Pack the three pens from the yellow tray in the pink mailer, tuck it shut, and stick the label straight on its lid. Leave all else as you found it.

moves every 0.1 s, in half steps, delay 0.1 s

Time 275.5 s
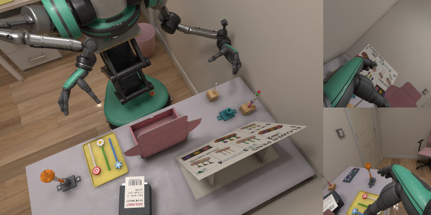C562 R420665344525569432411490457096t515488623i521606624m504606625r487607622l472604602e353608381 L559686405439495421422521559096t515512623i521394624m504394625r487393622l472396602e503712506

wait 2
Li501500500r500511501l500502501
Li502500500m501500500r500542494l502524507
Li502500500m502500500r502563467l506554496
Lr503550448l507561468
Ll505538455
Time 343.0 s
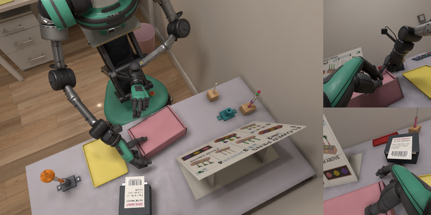C562 R476717317575560527515524404087t515494623i524596626m506596625r490540566l478539559e379689391 L463711356493567426463567565000t516458624i524449625m506450625r490459560l478460555e513693471

hold
R500510500496500501500t494512500
Rt494512500
L501502496
Rt493511501
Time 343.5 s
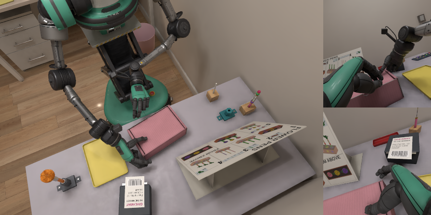C562 R476717317575560527516524404083t516497624i524596626m506596625r490540566l478539559e379689392 L463711356493567426463567565000t516458624i524449625m506450625r490459560l478460555e513693471

hold
hold
R495498496 L495494509t500497499i499501500m500499500r500500501
R490486492495500502500t496510500i500498500m500497500 L493486519t500504500i500495500m500494500r500500502l500500502
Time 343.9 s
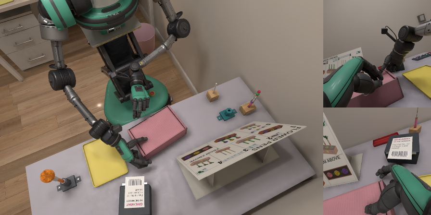C562 R476717317575560527516524404082t515498624i524596626m506596625r490540566l478539559e379689391 L463711356493567426463567564000t516458624i524448625m506449625r490459560l478460555e513693471

R480474484486502504500t499510500i500492500m500492500 L517482523506506502500t499511501i501489501m500488501r499500504l501502503e535484516
R471470481476504507500t502510500i500489500m500488500 L550480522511510506500t499513501i501487501m500488501l501501503e561466526
R462476480457508513500t503511500i500489500m500488500 L585480517516514510500t500509500i500492500r500500502l500501503e584448534
R458490481441512517500t501510500i500489500m500488500 L604484511518518510500r500500502e589434538
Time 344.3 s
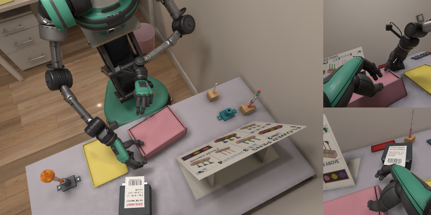C562 R471712313573567514512508401057t514512625i523585626m506584625r490540566l478539559e374689392 L471707360487572432465561571018t515469625i524436626m506437626r490459564l479461559e524687476

R456498480431514520500t501509500i500489500m500488500 L614484500519518511500l500500501e586422532
R457500478431514520500t500509500i500488500m500488500 L613484491518516510500e575416522
R457502478431514520500t500502500i500495500m500499500 L612486482516516510500
R459506479432514518500t500504499i500497499m500498499r500500499 L612488478516516508500
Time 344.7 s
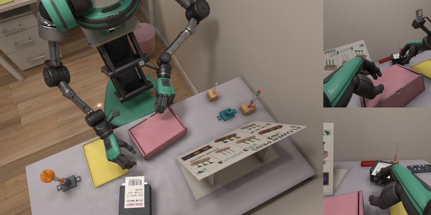C562 R462711308564574478505468405035t515522625i523572626m506571625r490540566l478539559e369693399 L491705360475577442469550581019t515470624i524436625m506436626r490459566l478461560e536675481

R463508478430514518500t500501500i500497500m500497500r500499500 L613488474516514508500
R472514477436512520500t500503500i500496500m500495500 L610488471516512510500
R493522472459508515500t500501500i500499500m500499500r500500501 L592490473512510508500
R510522465t500506499i500498499m500498499r500501499 L571490478509508505500
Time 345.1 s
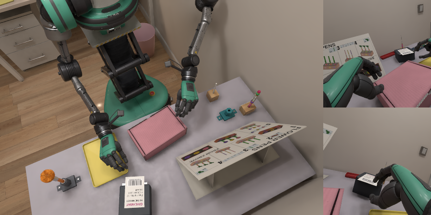C562 R455713301551561440504428431029t515524624i523569625m506569625r490540566l478539559e382703416 L515703355464581454475539589019t515470624i524436625m506436626r490459566l478461560e547651477

R519516464t500501500i500499500m500499500r500501500 L540494489
R518512472t500502500
R514506486t501506499i500496500m500496500r500500498l500501498
Rt500500501i500499500m500499500r500499500l501500500
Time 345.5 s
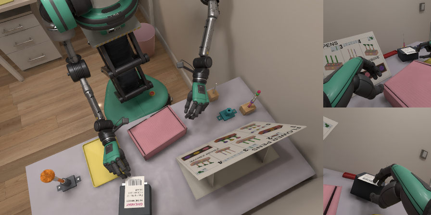C562 R459715295550560438504427432024t515528624i523567625m506568625r490541565l478539559e390702413 L520702353463582456476537590019t515470624i524436625m506436626r490459566l478461560e547643474

hold
Rt499497501i500502500m500501500r500500501l500500501
Rt500499500
L500500500
R498500499
hold
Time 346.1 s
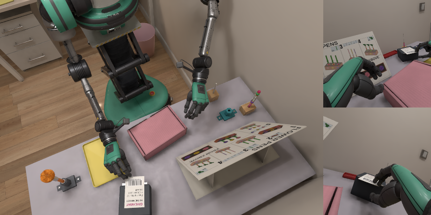C562 R459715295550561438504427432026t515527625i523567625m506568625r490540566l478539559e390702413 L520702353463582457476537590019t515470624i524436625m506436626r490459566l478461560e547643474

R498500499
Rm500499500
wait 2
R502506494
R506510489t500501500i500499500
R515510482500500500500m500498500
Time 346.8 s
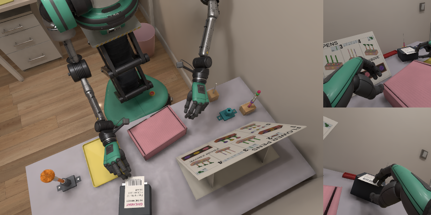C562 R459715294550560438504427432026t515527625i523567625m506568625r490540566l478539559e391702413 L520702353463582456476537590019t515470624i524436625m506436626r490459566l478461560e547643474

R522510474t500503500i500498500m500499500
R525508471t500505500i500496500m500499500
R524508474i500496500
R514508484t500501500i500501500
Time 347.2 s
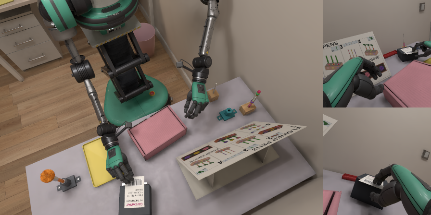C562 R463715289550560438504426433022t515530625i523564625m507570626r490540566l478539559e398699409 L520702353463582456476537590019t515470624i524436625m506436626r490459566l478461560e547643474

Rt500503499i500500499m499496499r500500499
Rt500505498i500499499m499495498r500500497l501500498
Rm499495499
Ri500499500r500500497l501500497
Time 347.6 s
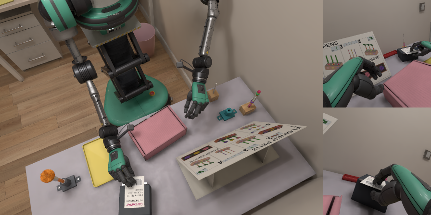C562 R464715288550560437504426433017t515535623i523563624m506571625r490540564l479539558e399698408 L520702353463582456476537590019t515470624i524436625m506436626r490459566l478461560e547643474

Rr500500497
Rm500495499l500500498
Rr499501498l500501498
hold
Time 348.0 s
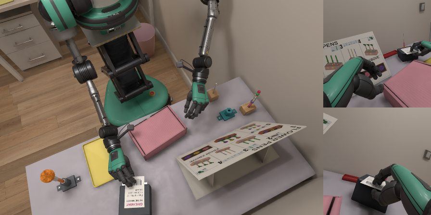C562 R464715288550560437504426433015t515536623i523563624m507570625r490541560l479540555e399698408 L520702353463582456476537590019t515470624i524436625m506436626r490459566l478461560e547643474

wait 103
R503498499
R504490499502498501500
R508486503
R507488505t500501500i500499500m500498499
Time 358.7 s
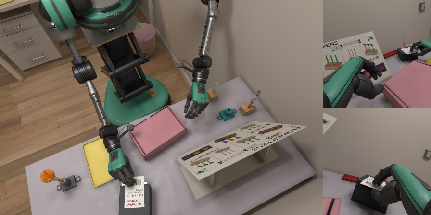C562 R464714288550560438504427432013t515536623i523563624m506567625r490541560l479540555e398698407 L520702353463582457476537590019t515470624i524436625m506436626r490459566l478461560e547643474

Rt500503500i500498500m500498500r500501499l500500499
Rt500499502i500499501m500497501r500499506l500499505
Rt500499502i500498501
Rt500500501i500497501m500496501
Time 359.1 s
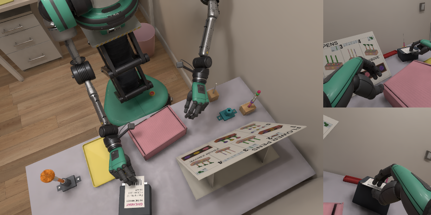C562 R465713288551560438505427432011t515537624i523561625m506564625r490540563l478540557e397698407 L520702353463582456476537590019t515470624i524436625m506436626r490459566l478461560e547643474

R500498500t500504500i500495500m500495500
Rt500504500i500495500m500495500
Rt500501499i500499499m500499499
R499498502t500504498i500499499m500498498r500500499l501500499
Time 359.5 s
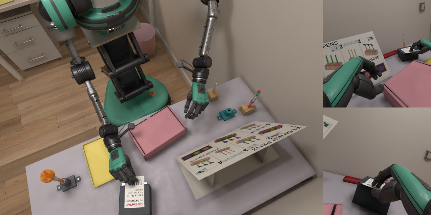C562 R465713288551560438505427432004t515539625i524556626m506560626r490540566l478539559e397698407 L520702353463582456476537590019t515470624i524436625m506436626r490459566l478461560e547643474

R499496502t500504498i500499499m500497498r500500497l501500497
R499494502t500503499
R501496503r500500497l500500497
Rr500500497l500500498
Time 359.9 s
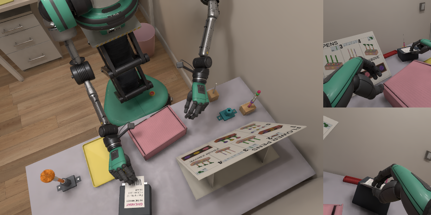C562 R465712288551560438505427432001t515541623i524556625m507559625r490540563l479539557e396698407 L520702353463582457476537590019t515470624i524436625m506436626r490459566l478461560e547643474

Rt501503499i499498499l500500498
Rt501505499m499497499r500501497l501501498
Rl501501498
Rr500501497l500501498
